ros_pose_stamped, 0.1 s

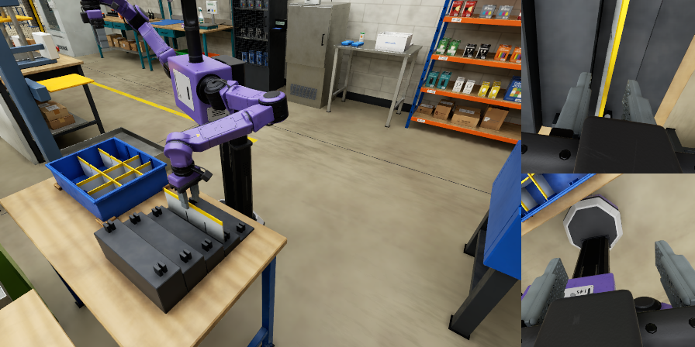R 378 -193 545, 0 0 -100, 0 -100 0, 94. L 343 515 151, 0 0 -100, -95 -32 0, 36. Base. Camera 547 1238 763, -46 -68 -57, -83 56 -1
right_pose: {position: {x: 0.3784, y: -0.1929, z: 0.5449}, orientation: {x: -1.000, y: -0.001, z: -0.001, w: 0.001}}
right_gripper: {position: 0.0940}
left_pose: {position: {x: 0.3434, y: 0.5145, z: 0.1512}, orientation: {x: 0.812, y: -0.583, z: -0.003, w: 0.000}}
left_gripper: {position: 0.0355}
base: {forward: 0.0000, left: 0.0000, turn_left: 0.000}

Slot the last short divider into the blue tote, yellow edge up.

right_pose: {position: {x: 0.3785, y: -0.1927, z: 0.5449}, orientation: {x: -1.000, y: -0.001, z: 0.000, w: 0.001}}
left_pose: {position: {x: 0.3437, y: 0.5147, z: 0.1326}, orientation: {x: 0.812, y: -0.583, z: -0.002, w: -0.001}}
